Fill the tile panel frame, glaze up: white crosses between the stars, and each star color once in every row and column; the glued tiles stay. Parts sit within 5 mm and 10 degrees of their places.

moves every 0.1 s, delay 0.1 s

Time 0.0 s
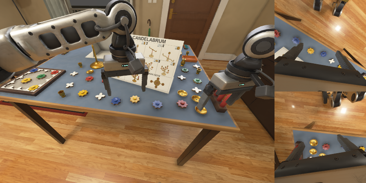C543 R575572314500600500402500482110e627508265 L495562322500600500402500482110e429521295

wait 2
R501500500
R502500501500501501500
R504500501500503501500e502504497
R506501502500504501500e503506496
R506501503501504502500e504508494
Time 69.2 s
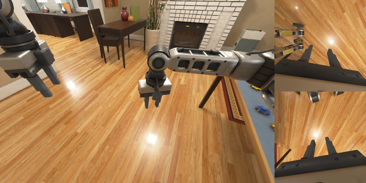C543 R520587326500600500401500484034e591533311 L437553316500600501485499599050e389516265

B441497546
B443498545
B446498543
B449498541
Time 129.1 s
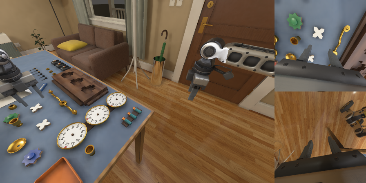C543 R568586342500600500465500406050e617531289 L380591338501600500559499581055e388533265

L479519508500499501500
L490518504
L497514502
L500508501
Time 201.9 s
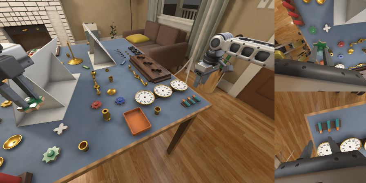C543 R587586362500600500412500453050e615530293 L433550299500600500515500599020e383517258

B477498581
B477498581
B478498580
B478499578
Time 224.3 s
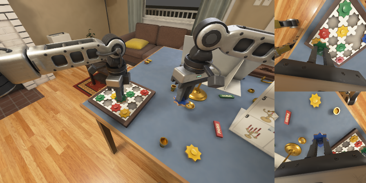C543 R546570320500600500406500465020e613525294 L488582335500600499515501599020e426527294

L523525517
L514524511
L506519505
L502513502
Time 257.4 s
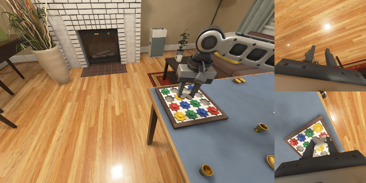C543 R556576332500600499401500513040e615529292 L338588294500600500538500592034e375530232

R532516541501513500500
R532517541501513500500
R532517541501513499500
R532517541501513499500
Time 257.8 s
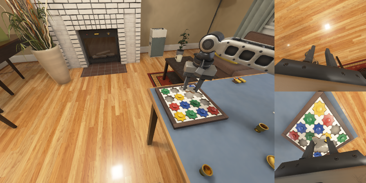C543 R570584350500600499406500533040e615532293 L338588294500600500538500592034e375530232

R530518539500513500500e488502512
R527520536501513500500
R521521528501511499500
R513523518501508499500
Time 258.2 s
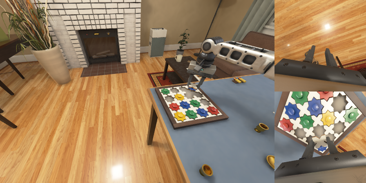C543 R581591364499600499413500549040e609534298 L338588294500600500538500592034e375530232

R506519509501505500500
R501513503
R499507500
hold
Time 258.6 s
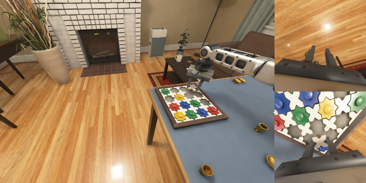C543 R585599369500600500417500556040e606537300 L338588294500600500538500592034e375530232

hold
R500500500
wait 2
R500503500
R500506499
R500508499
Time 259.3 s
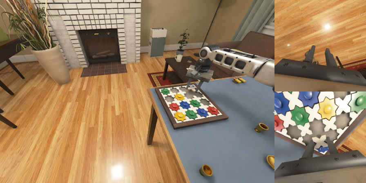C543 R585600369500600500417500556040e606538300 L338588294500600500538500592034e375530232

R501509500500501500500
R500509500
R500508500
R500507500
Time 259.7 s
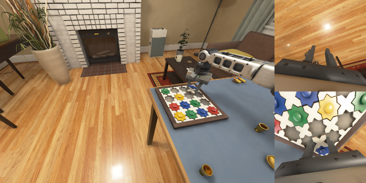C543 R585604369500600500417500556040e606539300 L338588294500600500538500592034e375530232

R500507500
R500506500
R500504500
hold
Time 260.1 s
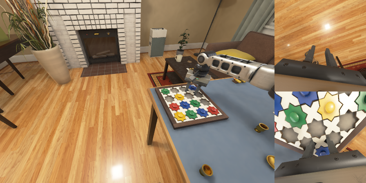C543 R585607369500600500417500556040e606540301 L338588294500600500538500592034e375530232

R500501500
hold
hold
R500501500500500500510
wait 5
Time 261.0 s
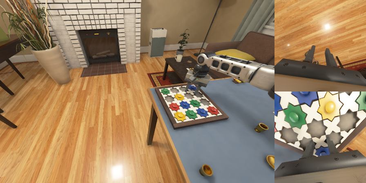C543 R585607369500600500417500556040e606540301 L338588294500600500538500592034e375530232

hold
hold
R500496500
R500490500
R499479498
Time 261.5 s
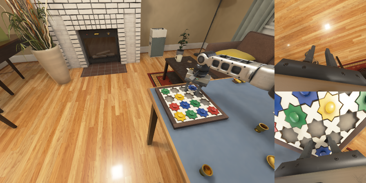C543 R585606369500600500417500556050e606540300 L338588294500600500538500592034e375530232

R496468494
R489466484
R481472471e516487487
R477481463
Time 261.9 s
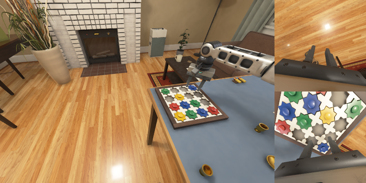C543 R582594364500600501417500556050e609536298 L338588294500600500538500592034e375530232

R476489461499500500500
R477494464
R480496470
R485497478
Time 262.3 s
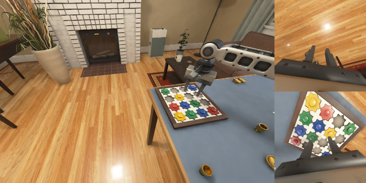C543 R572589348501600500417500556050e616534291 L338588294500600500538500592034e375530232

R490498485
R495499491
R498500496
hold
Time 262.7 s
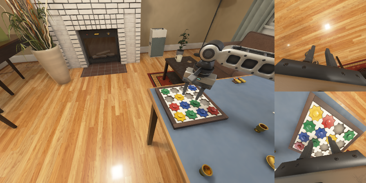C543 R568588342500600500417500556050e617533289 L338588294500600500538500592034e375530232

hold
B499500499
B495500496
B489500491
B481500484
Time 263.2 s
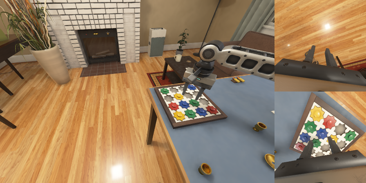C543 R568588342500600500417500556050e617533290 L338588294500600500538500592034e375530232

B472501477
R501499499 L501500500 B465501471
B458501466
B452502461
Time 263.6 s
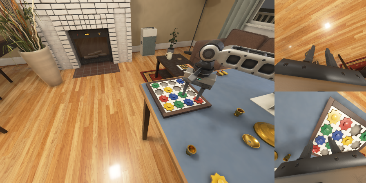C543 R568588342500600500417500556050e616533293 L338588294500600500538500592034e375530232

L500499500 B446502456
L500499500 B442502451
R501500499 B438503448
B435504446
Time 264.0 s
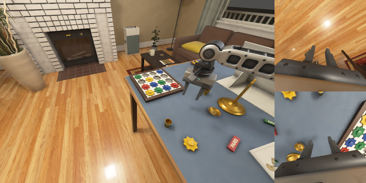C543 R568588342500600500417500556050e615533295 L338588294500600500538500592034e374530233

B432504444
B431504442
B430504442
B431503442
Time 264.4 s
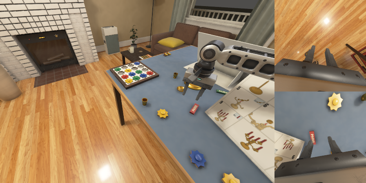C543 R568588342500600500417500556050e615533295 L338588294500600500538500592034e374530233

B433503444
B435503446
B438503448
B442503451
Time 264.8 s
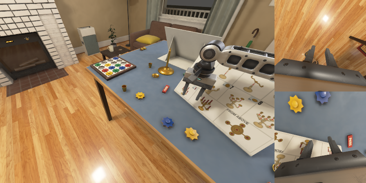C543 R568588342500600500417500556050e616533295 L338588294500600500538500592034e374530233

B447503456
R499500501 B453502461
B459501466
B466500471
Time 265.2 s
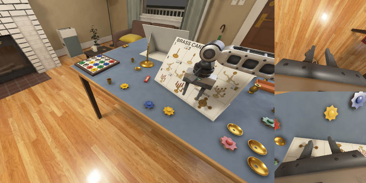C543 R568588342500600500417500556050e616533293 L338588294500600500538500592034e375530233

B473500478
L499501500 B481500484
R498500501 L499501499 B489500491
hold
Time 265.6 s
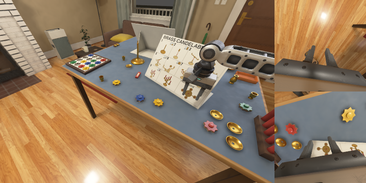C543 R568588342500600500417500556050e617534290 L338588294500600500538500592034e375530232

R500501501
hold
hold
hold
hold
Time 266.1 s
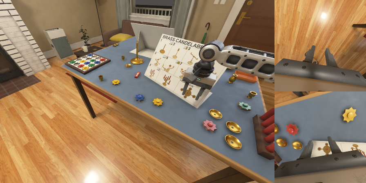C543 R568588342500600500417500556050e617534289 L338588294500600500538500592034e375530232

R506501496500500500487
R513501492
R522502486
R529503480
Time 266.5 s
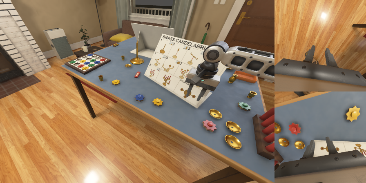C543 R572588340500600500417500556037e619533287 L338588294500600500538500592034e375530232

R536504476
R541504474
R543504476
R544504478
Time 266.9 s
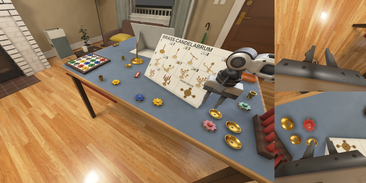C543 R588590329500600500417500556037e628532271 L338588294500600500538500592034e375530232

R546504484
R548503490
R549502498
R549502506
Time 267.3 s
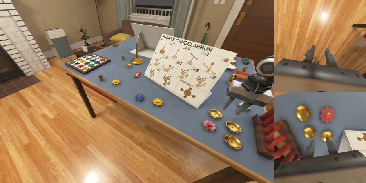C543 R609592323500600500417500556037e632528256 L338588294500600500538500592034e375530232

R547502515
R545501521
R543501525
R541501528
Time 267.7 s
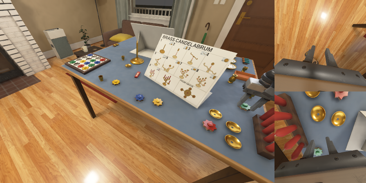C543 R630592330499600500417500556037e632529257 L338588294500600500538500592034e375530232

R538502528
R533505525
R525511519
R516515513
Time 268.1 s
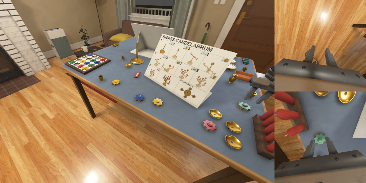C543 R646594341499600499417500556037e628532270 L338588294500600500538500592034e375530232

R508514507e495503511
R502511503e498499505
R500506502
hold
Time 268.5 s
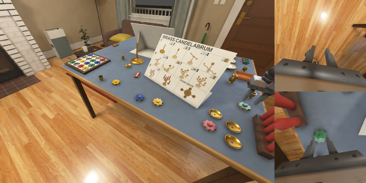C543 R649599343500600499417500556037e626534276 L338588294500600500538500592034e375530232

hold
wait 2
R500503500
R500507500
R500511500
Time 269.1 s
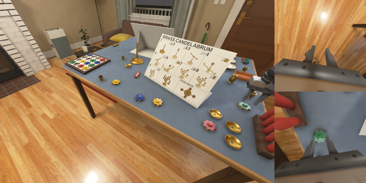C543 R649600344500600500417500556037e625534276 L338588294500600500538500592034e375530232

R500513500
R500512500
R500509500
R500505500
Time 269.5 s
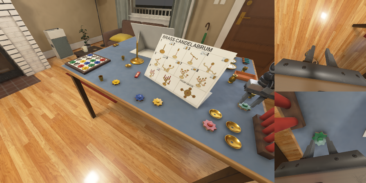C543 R649605344500600500417500556037e625535277 L338588294500600500538500592034e375530232

R500503500
hold
hold
R500500500500500500463
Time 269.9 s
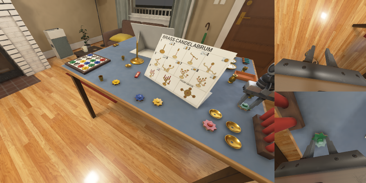C543 R649607344500600500417500556037e625536278 L338588294500600500538500592034e375530232

hold
hold
hold
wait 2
R500492500
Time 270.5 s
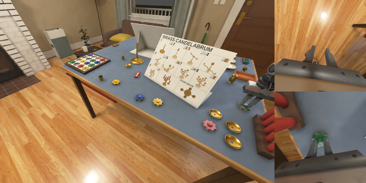C543 R649607344500600500417500556020e625536278 L338588294500600500538500592034e375530232

R499482500500499500500
R494470498501497500500
R486463495500495500500
R472467490500494500500
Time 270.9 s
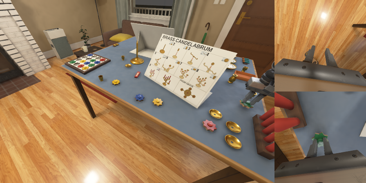C543 R648599343500600500416500554020e626534275 L338588294500600500538500592034e375530232

R459476487500493500500
R451487485500493500500
R448496485499493501500
R446500487499493501500
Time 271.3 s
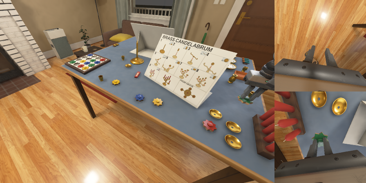C543 R631588338501600501411500546020e630530265 L338588294500600500538500592034e375530232

R445499491500493501500
R445498496500493501500
R445497501499492501500
R445497506499492500500
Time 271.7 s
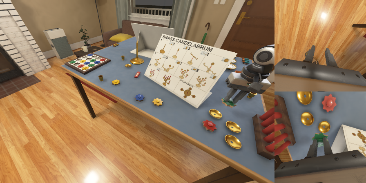C543 R608588334501600501407500536020e630530265 L338588294500600500538500592034e375530232

R446496509500493500500e489502531
R448495511500493501500
R451494512500493501500
R459496511500494500500
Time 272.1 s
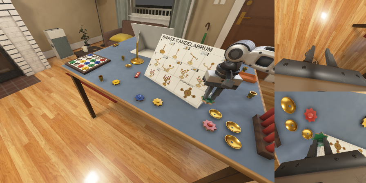C543 R584586338500600500403500525020e625532278 L338588294500600500538500592034e375530232

R468497509500496500500
R477497507500497501500
R486498504
R493499502
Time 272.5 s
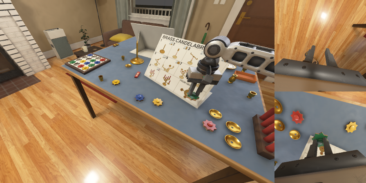C543 R569584342500600500402500518020e618533288 L338588294500600500538500592034e375530232

hold
hold
hold
B502500502
B508500506
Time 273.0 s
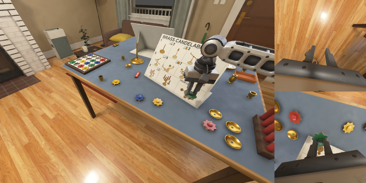C543 R568584342500600500402500518020e617533289 L338588294500600500538500592034e375530232

B516500513
B524500520
L499501500 B531501527
B539502533
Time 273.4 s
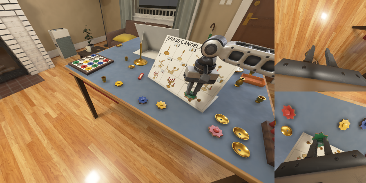C543 R568584342500600500402500518020e617533290 L338588294500600500538500592034e375530232

R499500501500499499500 B545502539
L500501500 B551502544
R499500501500500500500 B556502549
B561503552
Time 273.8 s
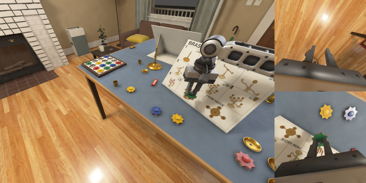C543 R567584342501600500401500517020e617533290 L338588293500600500538500592034e375530232

B564503555
L499500500 B567503558
B569504559
B570504560
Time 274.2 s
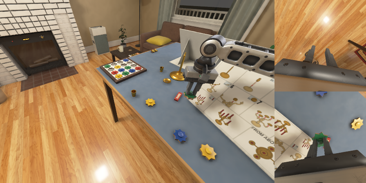C543 R567584342500600500401500517020e617533290 L338588293500600500538500592034e375530231

B569504560
B568504559
B566504556
L500501500 B563503554
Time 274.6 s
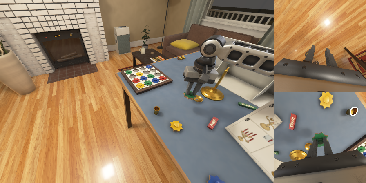C543 R567584342500600500401500517020e617533290 L338588293500600500538500592034e375530231

B559503551
B554502547
B548502542
B542501537
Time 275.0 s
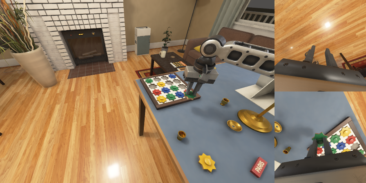C543 R567584342500600500401500517020e617533290 L338588293500600500538500592034e375530231

R501499499 B536501531
L500500500 B529501525
B521501518
R501499498 L501499501 B513500511
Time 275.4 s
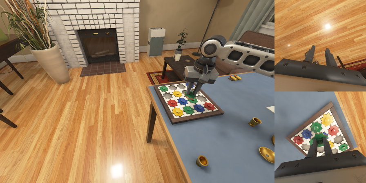C543 R568584342500600500401500517020e617533289 L338588293500600500538500592034e375530231

hold
hold
R500500500
hold
